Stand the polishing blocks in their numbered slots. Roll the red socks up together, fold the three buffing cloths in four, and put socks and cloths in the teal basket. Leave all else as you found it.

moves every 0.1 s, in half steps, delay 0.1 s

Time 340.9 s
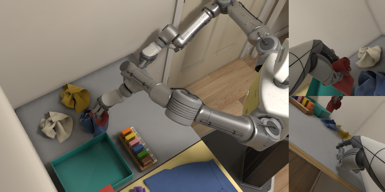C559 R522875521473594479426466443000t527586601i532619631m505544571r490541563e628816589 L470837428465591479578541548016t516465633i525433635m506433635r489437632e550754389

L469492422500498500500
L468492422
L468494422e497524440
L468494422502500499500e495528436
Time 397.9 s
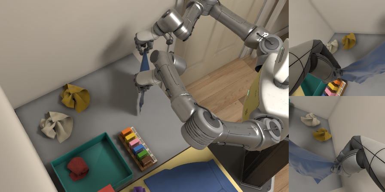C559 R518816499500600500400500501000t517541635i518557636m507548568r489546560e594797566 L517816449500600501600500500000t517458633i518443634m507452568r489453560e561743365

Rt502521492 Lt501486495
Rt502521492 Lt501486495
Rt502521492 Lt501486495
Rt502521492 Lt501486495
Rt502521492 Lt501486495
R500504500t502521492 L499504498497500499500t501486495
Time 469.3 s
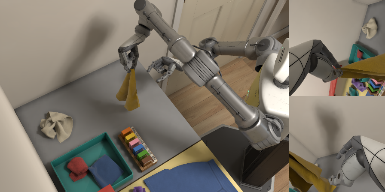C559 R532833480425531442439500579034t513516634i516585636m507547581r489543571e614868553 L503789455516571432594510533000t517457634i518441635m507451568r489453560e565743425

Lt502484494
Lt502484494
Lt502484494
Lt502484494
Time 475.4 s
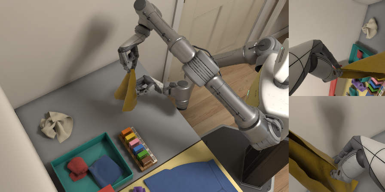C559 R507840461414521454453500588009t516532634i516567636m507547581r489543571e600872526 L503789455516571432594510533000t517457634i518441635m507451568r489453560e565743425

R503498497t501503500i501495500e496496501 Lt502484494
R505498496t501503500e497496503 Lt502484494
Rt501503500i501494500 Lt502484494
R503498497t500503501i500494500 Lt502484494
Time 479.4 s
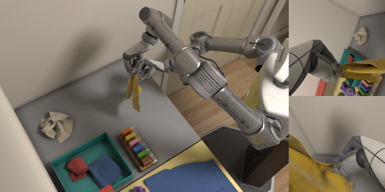C559 R511834475435555448431484570000t517542635i519556636m507548568r489546560e598853550 L507791450509585448597505524000t517457634i518441635m507451568r489453560e567733406

R506480523520486489500t503521492 L509506490511504501500t502484494
R505480521519486487500t503521492 L509506490513504500500t502484494
R505480521519486487500t503521492 L510508492513506500500t502484494
R505480521519486487500t503521492 L509510490513506500500t502484494
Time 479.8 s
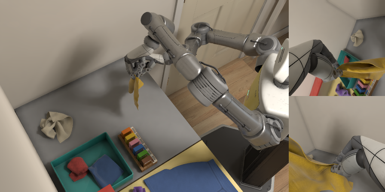C559 R512831480445567450423482561000t517542635i519556636m507548568r489546560e597844557 L509792448507589455598503521000t517457634i518441635m507451568r489453560e567733399

R507480521520486489500t503521492 L512512492513506500500t502484494
R507480521520486489500t503521492 L510512492513506500500t502484494
R505482521520486489500t502521492e503444527 L510512492513506500500t502484494
R504480520519486487500t502521492 L510514492513506500500t502484494
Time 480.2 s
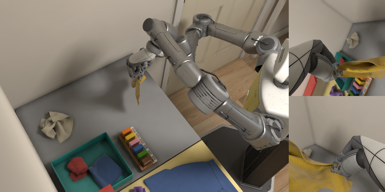C559 R513828484455577455416480550000t517542635i519556636m507548568r489546560e597834563 L510795448505593463599502517000t517457634i518441635m507451568r489453560e566732391

R504480520519486487500t502521492 L511516494513504500500t502484494
R506482517520486489500t502521492 L511516494513504500500t502484494e488516470
R506482517520486489500t502521492 L511516494513506500500t502484494
R506484517520486489500t502521492 L511518494513506500500t502484494
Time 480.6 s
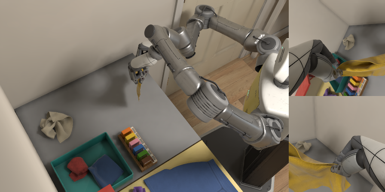C559 R514825489466586462410482539000t517542635i519556636m507548568r489546560e598823567 L512799447503596471599500513000t517457634i518441635m507451568r489453560e565733385

R505484515519486487500t502521492 L509518497513506500500t502484494
R505484515517486488500t502521492 L509518497511504501500t502484494
R504482513518486490500t502521492 L510518499511504501500t502484494
R504484513518488490500t502521492 L510518499511506501500t502484494
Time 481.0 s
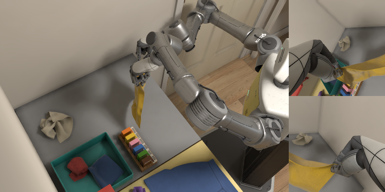C559 R515822492477593471405485527000t517542635i518556636m507548568r489546560e598814569 L513803447502598479600500509000t517457634i518441635m507451568r489453560e564735378

R504486511518488490500t502521492 L510518499513506500500t502484494
R505486509516488490500t502521492 L510520499513504500500t502484494
R505486509516488490500t502521492 L510518499511504501500t502484494
R505486509516488490500t502521492 L509518501509504501500t502484494
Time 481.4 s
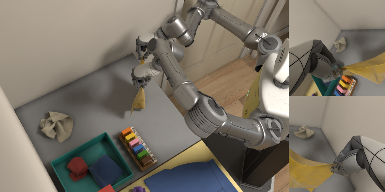C559 R516820495486597481402489517000t517542635i518556636m507548568r489546560e597807569 L515808447501599487600499506000t517457634i518441635m507451568r489453560e563737373

R505488509514490491500t502521492 L509516501509504501500t502484494
R504488507514490491500t502521492 L508516499508504499500t502484494
R504490505513490494500t502521492 L506516500508504499500t502484494
R504490505513490494500t502521492 L506516500508504499500t502484494
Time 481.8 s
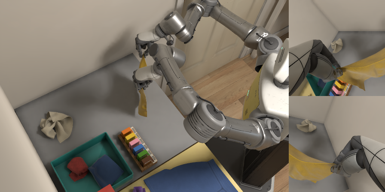C559 R517818497494599490401494509000t517542635i518556636m507548568r489546560e596801568 L516811448501600493600499503000t517457634i518441635m507451568r489453560e563739370

R504490505513492494500t502521492 L507514502509504501500t502484494
R504490505511494494500t502521492 L507512502509504501500t502484494
R505492503509494495500t502521492 L507512502t502484494
R503492503507494496500t502521492 L504508501504502501500t502484494
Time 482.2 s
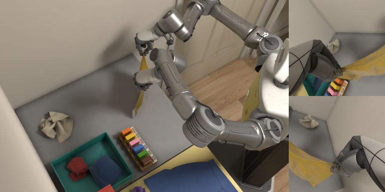C559 R518816499498600498400498503000t517542635i518556636m507548568r489546560e595797567 L517815448500600498600500500000t517457634i518441635m507451568r489453560e562741367

R503494501t502521492 Lt502484494
Rt502521492 Lt502484494
Rt502521492 Lt502484494
Rt502521492 Lt502484494
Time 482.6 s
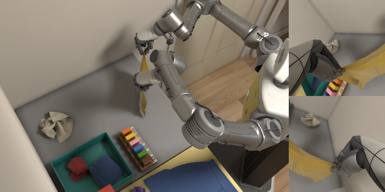C559 R518816499500600500400500501000t517542635i518556636m507548568r489546560e594796566 L517816448500600500600500499000t517457634i518441635m507451568r489453560e562742366

Rt502521492 Lt502484494
Rt502521492 Lt502484494
Rt502521492 Lt502484494
Rt502521492 Lt502484494
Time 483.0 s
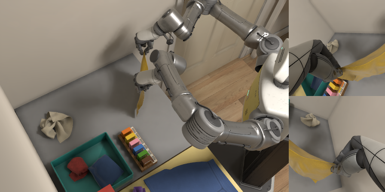C559 R518816499500600500400500501000t517542635i518556636m507548568r489546560e594796566 L517816448500600500600500499000t517457634i518441635m507451568r489453560e562742366

Rt502521492 L503500501t502484494
Rt502521492 Lt502484494
Rt502521492 Lt502484494
Rt502521492 Lt502484494
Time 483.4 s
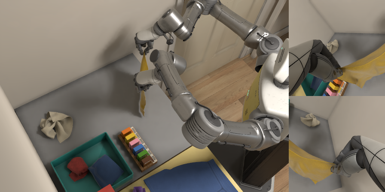C559 R518816499500600500400500501000t517542635i518556636m507548568r489546560e594796566 L517816449500600500600500499000t517457634i518441635m507451568r489453560e562742366

Rt502521492 Lt502484494
Rt502521492 Lt502484494
Rt502521492 Lt502484494
Rt502521492 Lt502484494
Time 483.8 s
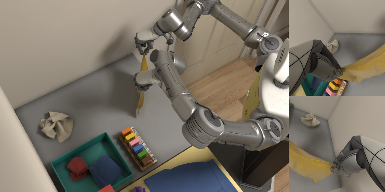C559 R518816499500600500400500501000t517542635i518556636m507548568r489546560e594796566 L517816449500600500600500499000t517457634i518441635m507451568r489453560e562742366

Rt502521492 Lt502484494
Rt502521492 Lt502484494
Rt502521492 Lt502484494
Rt502521492 Lt502484494
